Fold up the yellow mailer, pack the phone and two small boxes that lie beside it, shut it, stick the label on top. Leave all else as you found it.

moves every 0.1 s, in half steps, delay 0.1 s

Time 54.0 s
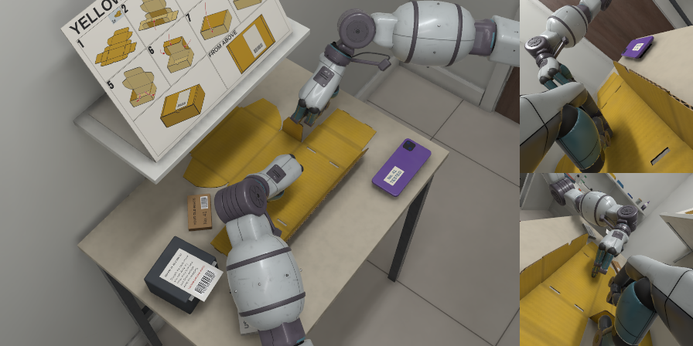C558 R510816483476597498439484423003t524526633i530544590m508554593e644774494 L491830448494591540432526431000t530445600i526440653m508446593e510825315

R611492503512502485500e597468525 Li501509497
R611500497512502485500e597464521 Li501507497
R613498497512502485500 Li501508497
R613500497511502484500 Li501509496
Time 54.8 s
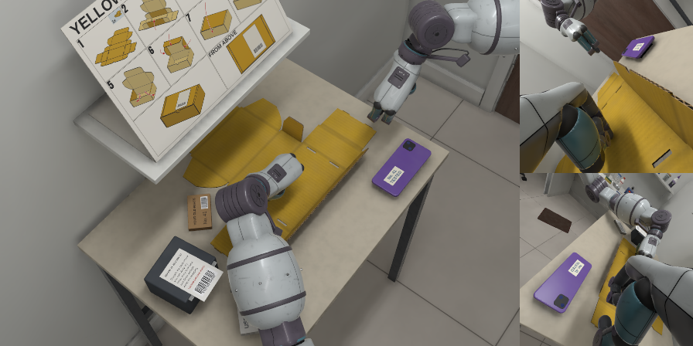C558 R557812483494598517435509425003t524526633i530544590m508554593e683764501 L491830449494591541432526431000t530445600i526443652m508446593e510825315

R525502500 Li502513494
R498506501499500496500 Li503513494
Li502512494
R494502502 L497538497i500512494
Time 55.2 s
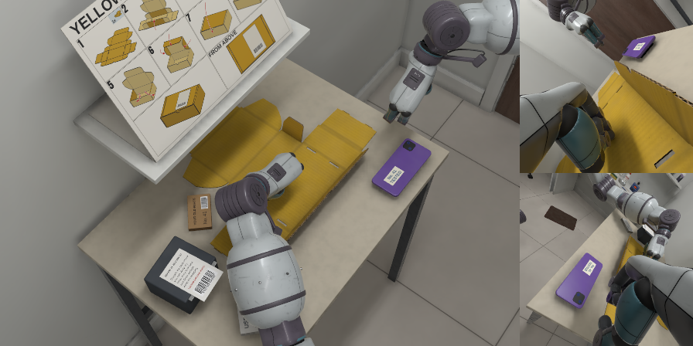C558 R563812482497598519435512425003t524526633i530544590m508554593e690762501 L492830449494591540432526431000t530446600i527446651m508446593e510825315

Rt500500501i500499505 Li502510495
Rt500494510i500503532
Rt502481518i499530559 Li502513494
Rt499469518i495571558 Li503513494
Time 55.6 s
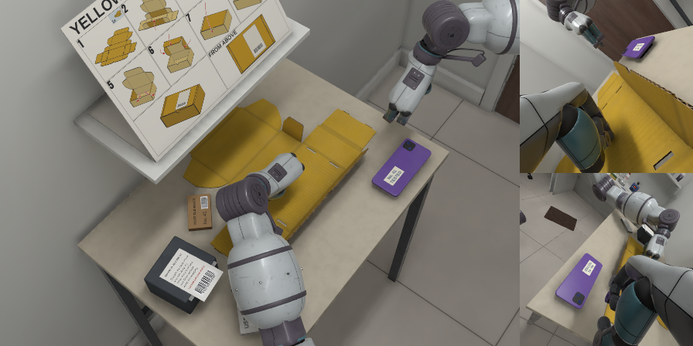C558 R563812482497598518435512425006t524523639i529543610m508554593e690762501 L492830449494591540432526431000t530446600i527446651m508446593e511825315

Rt501469510i494573532
Rt497479501i493556502 Li502511495
Rt497490498i496525494 Li502510495
Li502509495
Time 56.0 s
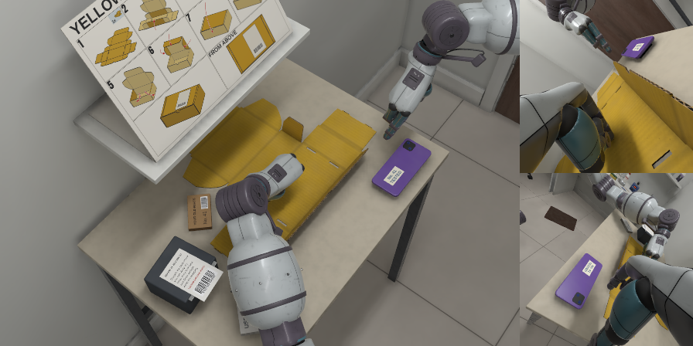C558 R563812482497598518435512425079t524489653i523622655m508554593e689762501 L491830449494591540432526431000t529447600i527445652m508446593e510825315

Li501509495
L496536499i502511495
Li502512495
R497508499504500505500 L493534498
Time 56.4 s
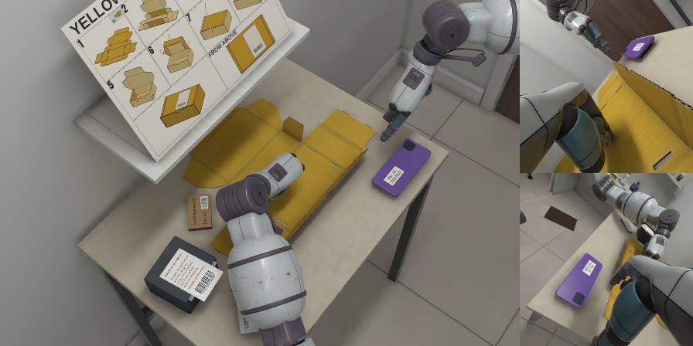C558 R563812482497598518435512425085t521486652i522629652m508554593e690762501 L492830449494591540432526431000t530446600i527446651m508446593e510825315

R503520495510498518500 Li502509495
R510532491516496529500 Li502510495
R513536489520496534500
R508542491519498532500 Li502512494
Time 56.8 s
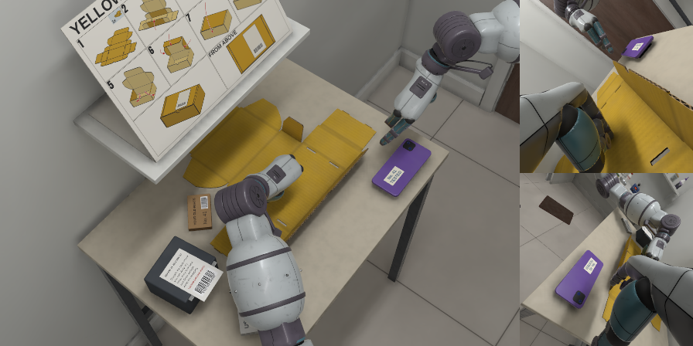C558 R564815481484595526435510425085t521486652i522629652m508554593e696764500 L491830448494591540432526431000t529448601i527445652m508446593e510825314

R495556497515498527500 Lt500498499i502511495
R479564501508498518500e516524497 L499534503t500498500i502510495
R466560494e486520502 Li499505496
R455540485e462510506 Li499506496
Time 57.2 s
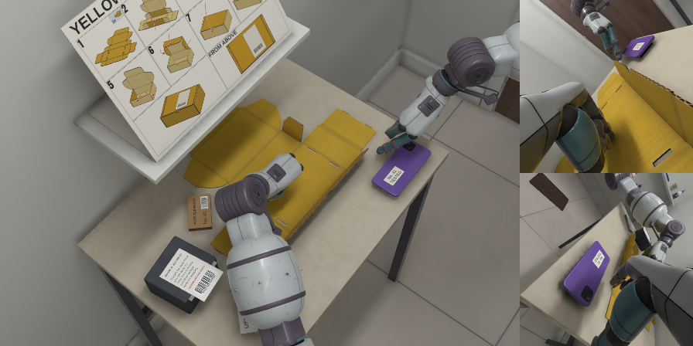C558 R562825480469589534434506425085t521486652i522629652m508554593e705769499 L491830448494591540432525431000t529449601i527446652m508446593e510825315

R451524480 Li500504498
R449508487 Lt500499499i499503499
R449496506 Lt500498499i499502499
R448488521 Li499503498
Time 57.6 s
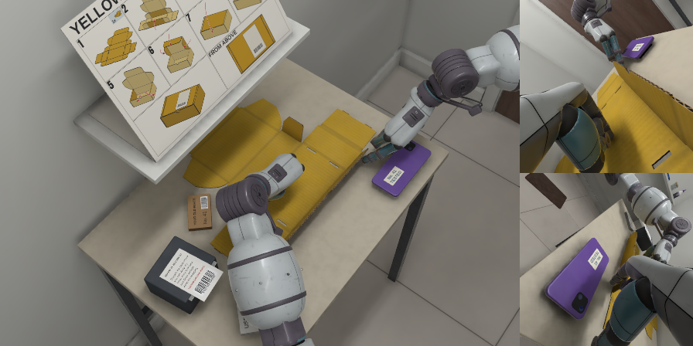C558 R553829477469589534434506425085t521486652i522629652m508554593e696771500 L491830448494591540432525431000t529446600i527445652m508446593e510825315

R447486524
R444486516499500498500 Li499503498
R442486502496500495500e435486502 Li499503499
R443488487492502490500
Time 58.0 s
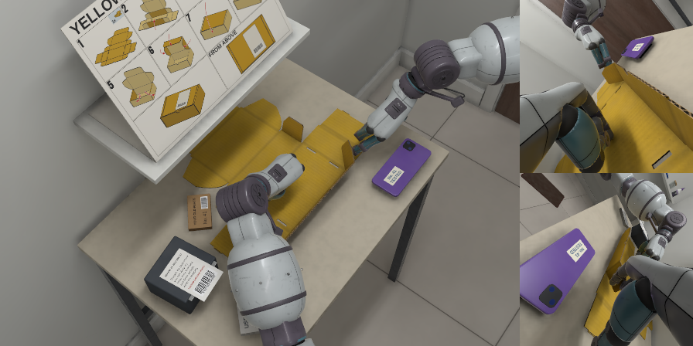C558 R544825481470589534435506424085t521486652i523629653m508554593e686771501 L491830448494591540432525431000t529445600i527444651m508446593e510825315

R448492475492502488500i498501499 Li499504499
R455498464489500485500 Li501507497
R465504459486500482500 Li501508496
R476510453483500480500i499501499
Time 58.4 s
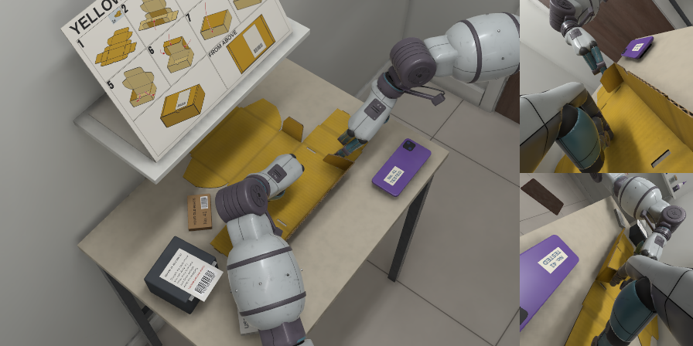C558 R535823474478594527435507424084t521486652i521627653m508554593e673768501 L491830448494591540432525431000t529445600i527445652m508446593e510825315

R490518451486500484500i500499500
R499516466492500490500i501497501 Li501507497
R503504501499500498500i501494502e504492501 Li501508496
R506488536504500505500i502493503
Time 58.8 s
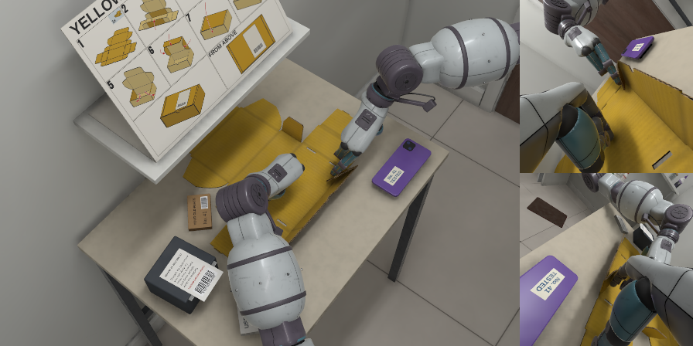C558 R534825466487597520436507424083t521486652i521626653m508554593e664769500 L492830449494591540432526431000t529445600i527445651m508446593e510825315

R514480556504500505500i502493502 L494534500i502509496
R521472565501500504500 Li502510496
R519456565499500504500i500506499 Li502510495
R513452553i499510498e524482503 Li501512494
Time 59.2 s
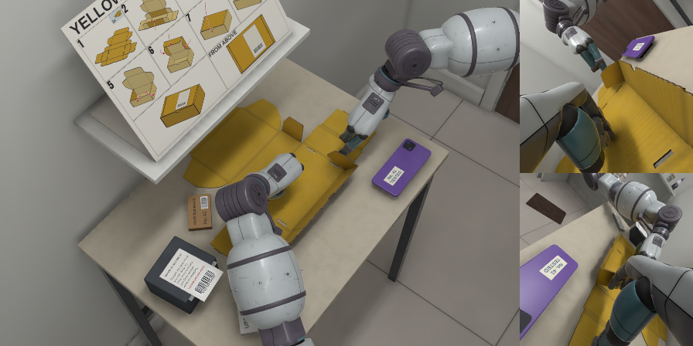C558 R538820477483596522436506424080t521486652i523618655m508554593e670768500 L491830449494591540432526431000t529445600i529445652m508446593e510825315

R505470528i499509498e509484501
Re500492500 L493534498i501509495
Ri500502499
hold
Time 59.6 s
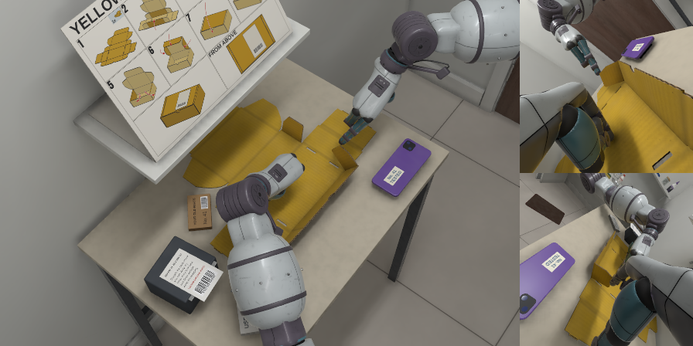C558 R539814482482596522436505424085t521486652i522629653m508554593e674765501 L492830449494591540432526431000t529445600i527446651m508446593e510825315

hold
Ri500501500 Li502510495
hold
R494504500
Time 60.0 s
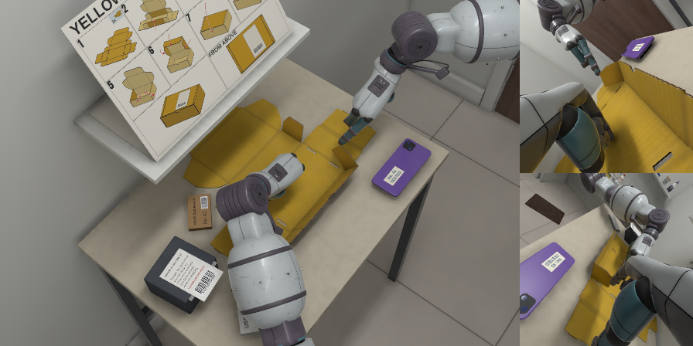C558 R539814482482596522435505424086t521486652i522630652m508554593e674765501 L492830449494591540432526431000t529445600i527447651m508446593e510825315

hold
hold
hold
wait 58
R458506518501498504500t500507502i500499501
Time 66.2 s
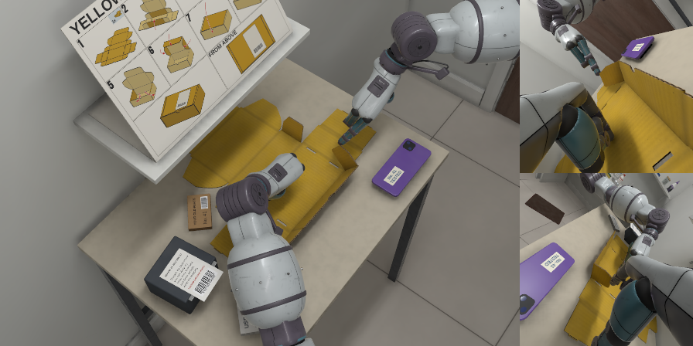C558 R539814481482596522435505424085t521486652i522630653m508554593e673765501 L492830449494591540432526431000t529445600i527447651m508446593e510825315

R420506537503498508500t500510502i500495502e437508493
R396510541503498509500t500513502i500493502e423508490
R394508535504498511500t500512500i500491501e420510486 L491534499
R394504516502498514500t500510500i500490501e421514484
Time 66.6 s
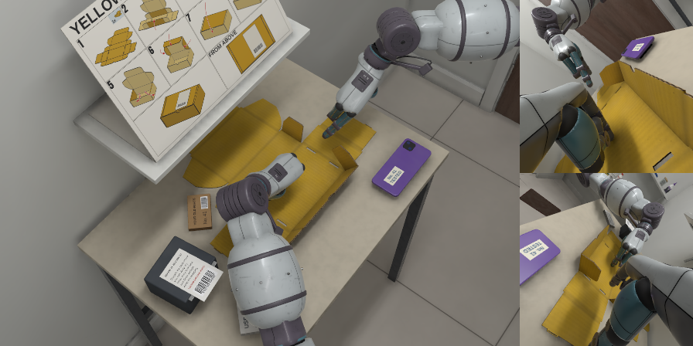C558 R527814487478595523436503423074t521496654i522625654m508554593e664766500 L492830449494591540432526431000t529445600i527447651m508446593e510825315

R393500502501496515500t500508500i500489500e424514481
R400506491499496515500t500509500i500490500
R411512492498496513500t500510500i500489500
R437530495t500509500i500490500
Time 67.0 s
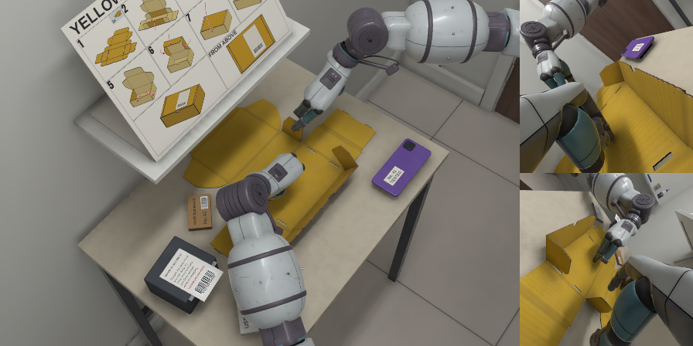C558 R507814488469592522438498422055t521507654i522611655m508554593e648769496 L492830449494591540432526431000t529445600i527447651m508446593e510825315

R460542501501500504500t500509500i500489500
R476550504t500508500i500489500
R485548505t500508500i500489500e494518496
R490532508t500509500i500489500e499508498
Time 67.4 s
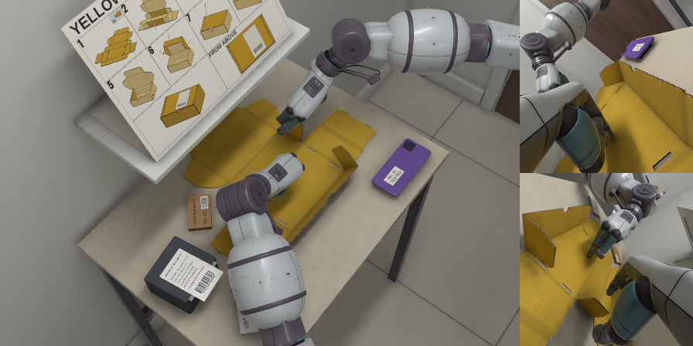C558 R498821487466591521439495421037t521519654i522598655m508554593e640775493 L492830449494591540432526431000t529445600i527447651m508446593e510825315

R495516504t500509500i501489500
Rt500510500
Rt500509500i501494500
Rt500504500i500495500
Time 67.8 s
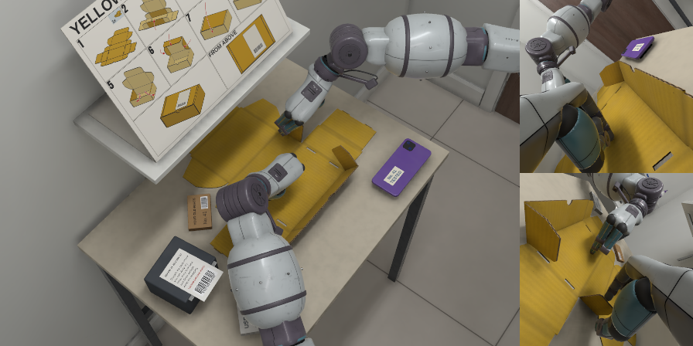C558 R497824488465591522439495421021t521529654i523586655m508554593e640776493 L492830449494591540432526431000t529445600i527447651m508446593e510825315

Rt500501499i500497499
Rt501506498i501492498m500500498
Rt500504500i500497500m500500499
Ri500498501
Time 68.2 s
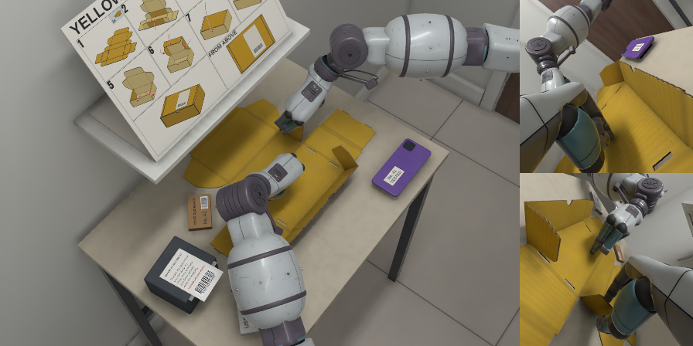C558 R497824488465591522438495421012t522534653i523580654m508554593e640776493 L492830449494591540432526431000t529445600i527447651m508446593e510825315

Rt499502501i500499501m500500501
Rt500504500i501496500
Rt500506500i501495500
Rt500506500i500495500
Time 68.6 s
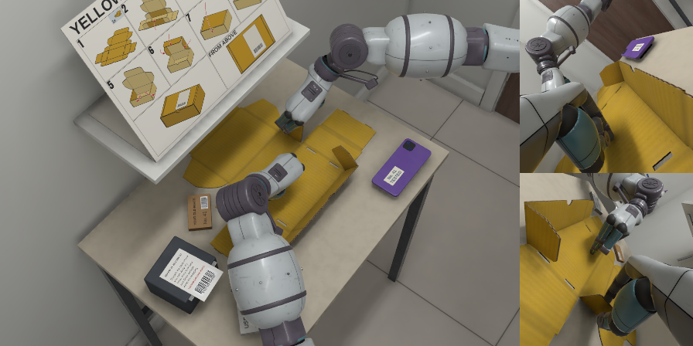C558 R497824488465591522438495421006t521539654i524577655m508554593e640776493 L492830449494591540432526431000t529445600i527447651m508446593e510825315

Rt500505500i500495500
Rt500505500i501495500
Rt500505500i501495500
Rt500505500i501495500
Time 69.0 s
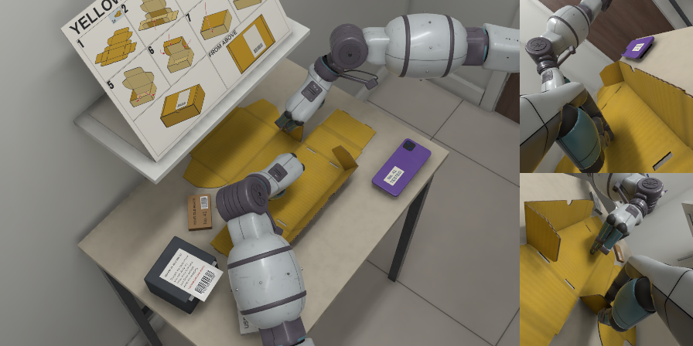C558 R497824488465591522438495421000t522545654i524571655m508554593e640776493 L492830449494591540432526431000t529445600i527447651m508446593e510825315

Rt500502499
Rt500508497i501492497m500500498
Rt501515494i502486494m500499496
Rt502519493i503483492
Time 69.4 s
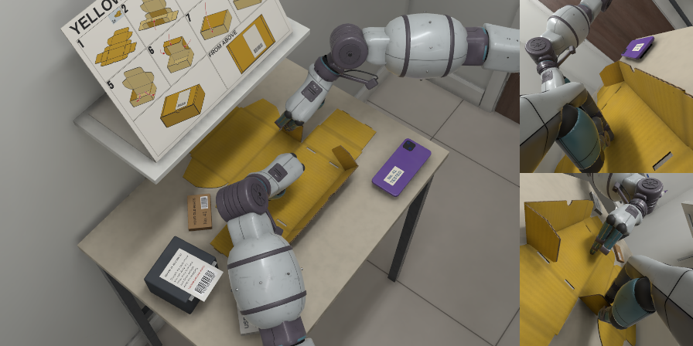C558 R497824488465591522439495421000t522547653i525568655m508554593e640776493 L492830449494591540432526431000t529445600i527447651m508446593e510825315

Ri503483493m500500496
Ri503482493m500500496
Rm500500496
Rm500500496
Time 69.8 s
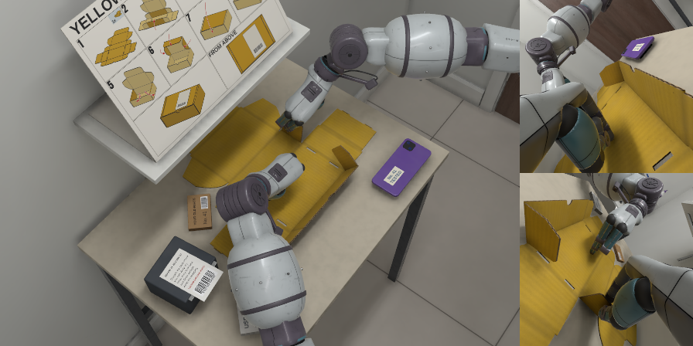C558 R497824488465591522438495421000t522549653i525567655m508554587e640776493 L492830449494591540432526431000t529445600i527447651m508446593e510825315

hold
Rm500500496
hold
Rm500500497
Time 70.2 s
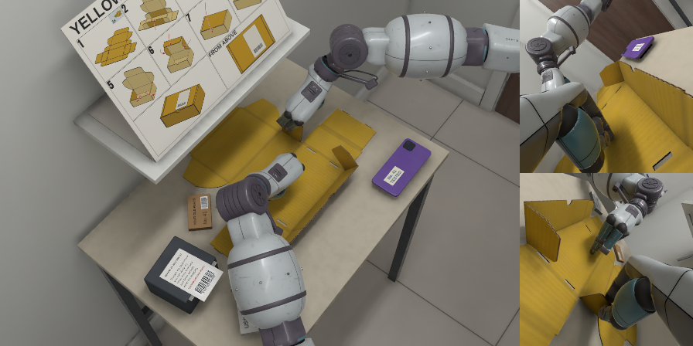C558 R497824488465591522438495421000t522549653i525567655m508554583e640776493 L492830449494591540432526431000t529445600i527447651m508446593e510825315

Rm500501498
hold
Rm500502498
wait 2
R504492488
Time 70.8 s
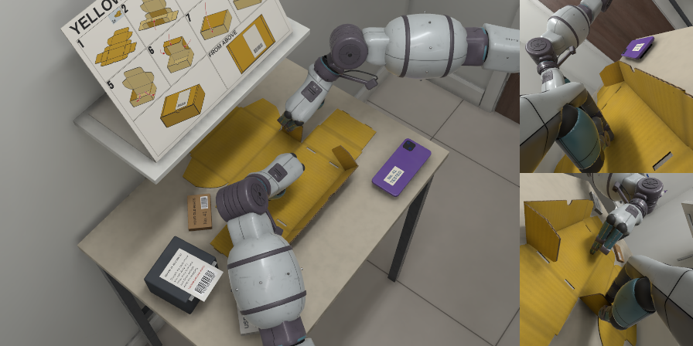C558 R497824488465591522438495421000t522549653i525567655m509556579e640776493 L492830449494591540432526431000t529445600i527447651m508446593e510825315

R514482472499500498500
R524478463493500492500
R530484463489500485500
R533490466489498485500e510482505
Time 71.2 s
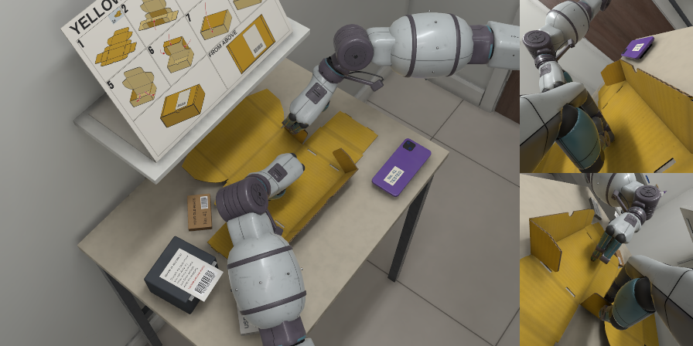C558 R501821483468593520438495422000t521550653i525567655m509556578e642774494 L492830449494592540432526431000t529445600i528450649m508446593e510825315

R537498467489498487500e517486507
R539512466492500490500e524494509
R536522469494500494500
R521518480
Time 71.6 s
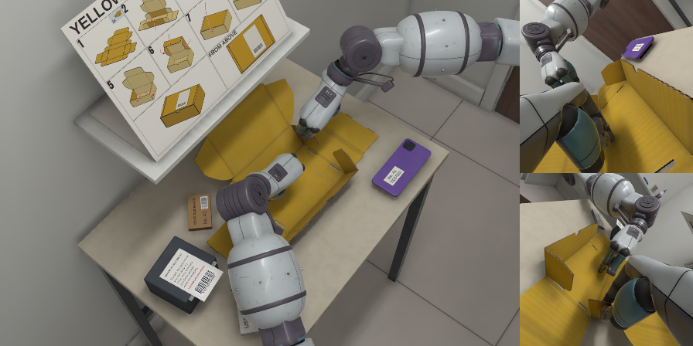C558 R509820476474596515438495422000t520550652i525567655m509556578e646772495 L492830449494592540432525431000t529445600i528450649m508446593e510825315

R503510497
R482498514
R470492525
R475494521
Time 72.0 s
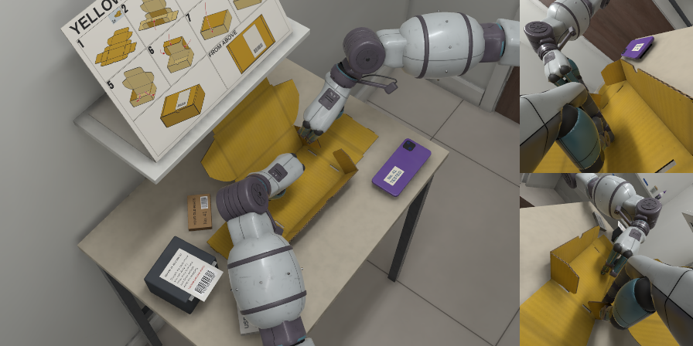C558 R509820476475596513438494422000t520550652i525567655m509556578e648773496 L492830449494592540432525431000t529445600i528450649m508446593e510825315

hold
R494502502
hold
hold
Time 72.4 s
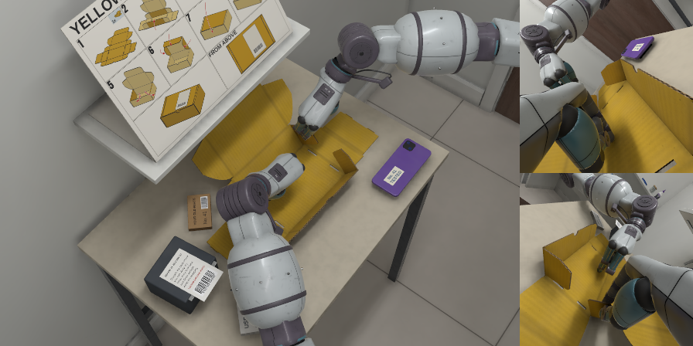C558 R507820478475596513438494422000t521549653i525567655m509556578e645773495 L492830449494592540432525431000t529445600i528450649m508446593e510825315

hold
R496500501t502509497i501491497
Rt499500500i500499500
Rt500499500i500501500
R496496501
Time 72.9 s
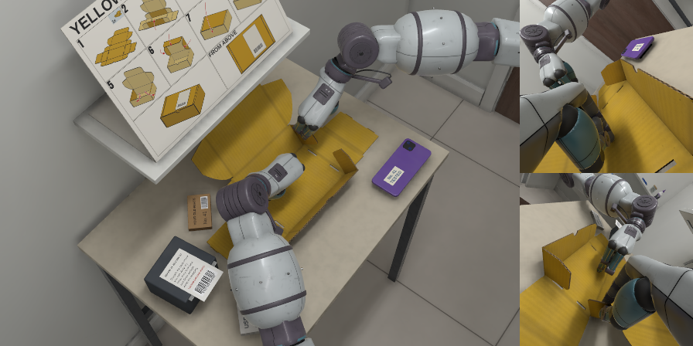C558 R507819478475596513438494422000t520548653i525568655m509556578e645773495 L492830449494592540432525431000t529445600i528450649m508446593e510825315

R501484502t501500499i500501499
R503470501t501500500e503476503
R508462504497504499500t500495500i499505500m500500501
R511466507492508501500t501491500i499509500m500500502
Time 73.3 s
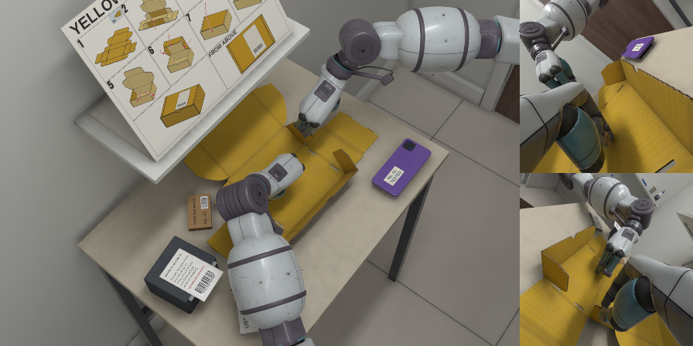C558 R508815478475596513438495422000t521547653i525569654m509556578e645770495 L492830449494592540432525431000t529445600i528450649m508446593e510825315

R519482513484516503500t501488500i499512500m500498509
R526494521477524506500i499509500m500499506
R531500523473530507500t500494501m500499509
R531502523471530508500m500500507
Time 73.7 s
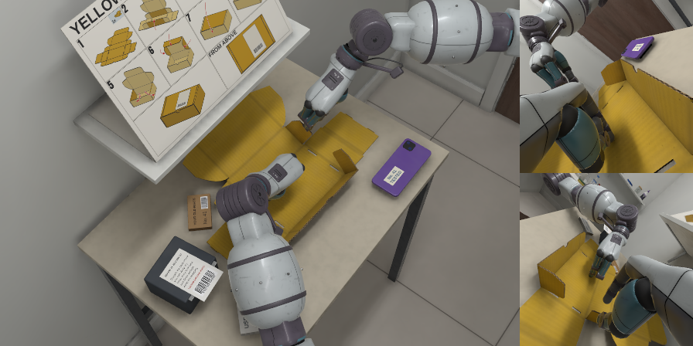C558 R512810479474596507430486429011t521536653i524580654m509554585e653770497 L492830449494592540432525431000t529445600i528450649m508446593e510825315

R531500523473530507500e571514512
R531500523473530507500e571510510
R531500523471530508500m500500501e570510508
R530502522470528506500m500500501
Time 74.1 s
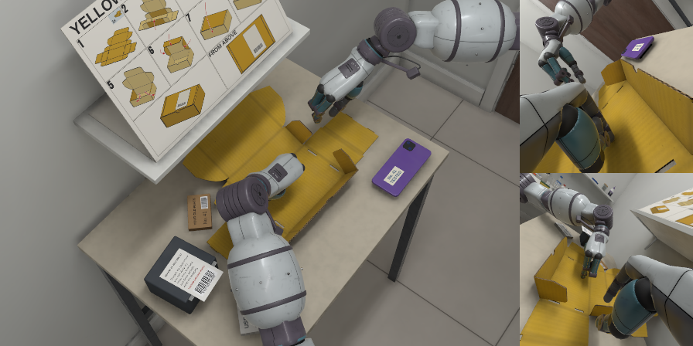C558 R519808483469595495418471450014t521534654i523582654m509554592e667773500 L492830449494592540432525431000t529445600i528450649m508446593e510825315

R520508521468524500500
R506512517466518492500
R497516516463514489500
R497518516462514487500
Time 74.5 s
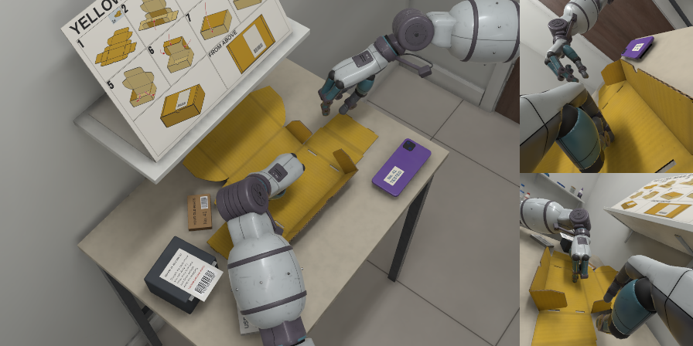C558 R524808486467592480412462472014t521534654i523582654m509554593e676776500 L492830449494592540432525431000t529445600i528450649m508446593e510825315

R499518517463514489500
R499516517463514489500
R499518517462514487500e501512497
R499518517464514487500e499510498
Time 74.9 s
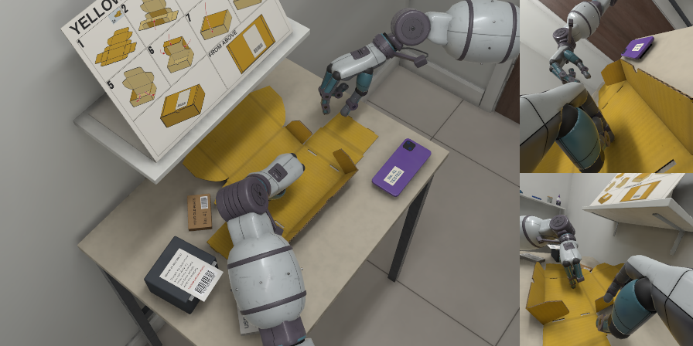C558 R525811488470586459407464491014t521534654i523582654m509554593e675780500 L492830449494592540432525431000t529445600i528450649m508446593e510825315

R499518517465514489500e506510498
R501520515463514489500
R501518516462516487500
R501518516462514487500
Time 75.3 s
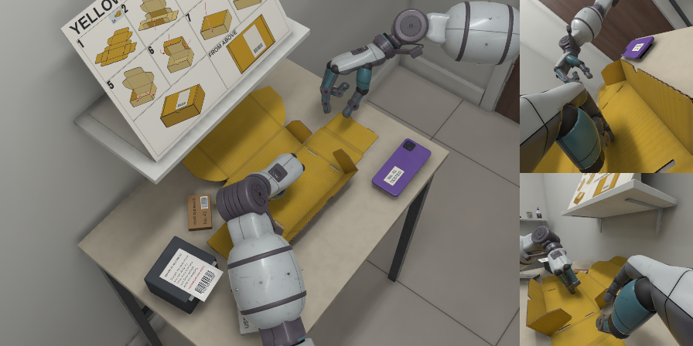C558 R526813490472576441405471508014t521534654i523582654m509554593e675782499 L492830449494592540432525431000t529445600i528450649m508446593e510825315

R501520516465514489500
R499522515463514489500
R499518515463516489500
R501520515462514487500
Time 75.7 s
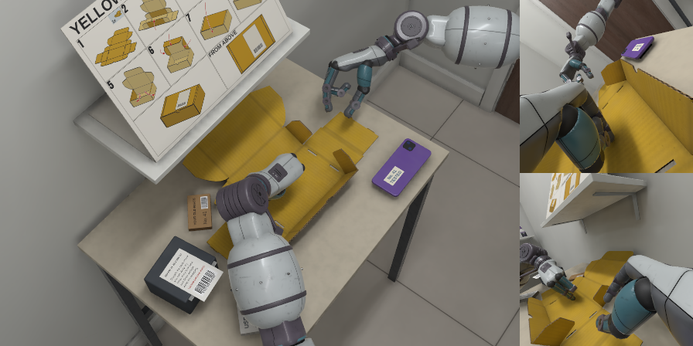C558 R527815492471561426404483524014t521534654i523582654m509554593e676786499 L492830449494592540432525431000t529445600i528450649m508446593e510825315

R502518514464514487500
R502522512464514487500e510534492
R500520513463516489500e511546490
R500522513465514490500e511544490
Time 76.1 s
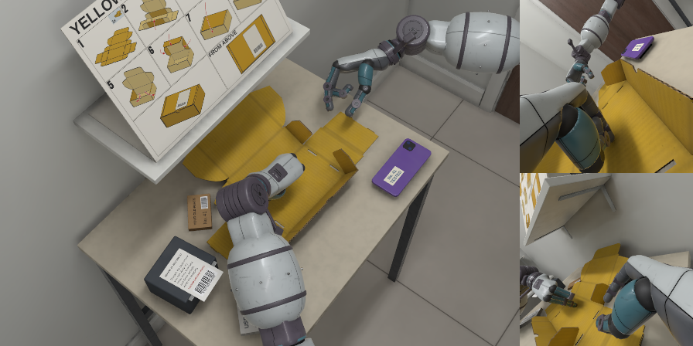C558 R528817494467543416407499536014t521534654i523582654m509554593e678791498 L492830449494592540432525431000t529445600i528450649m508446593e510825315

R499514509477508493500e508524493
R497508505
hold
hold
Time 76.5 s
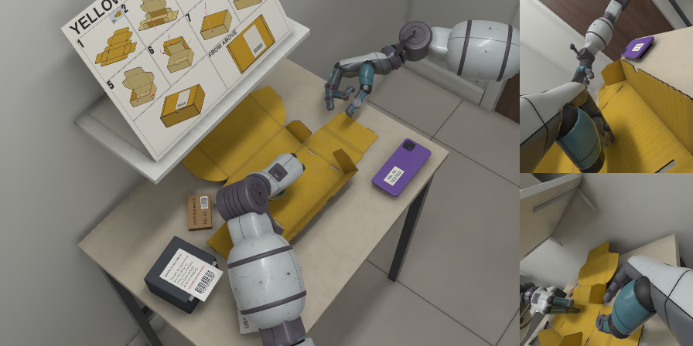C558 R528818496463530412409509541014t521534654i523582654m509554593e679797496 L492830449494592540432525431000t529445600i528450649m508446593e510825315

hold
Rt500498500i499505501m500500501
Rt500480502i499526499m499505512
Rt498454497i501552491m497534540
Rt499438486i505561482m496573543
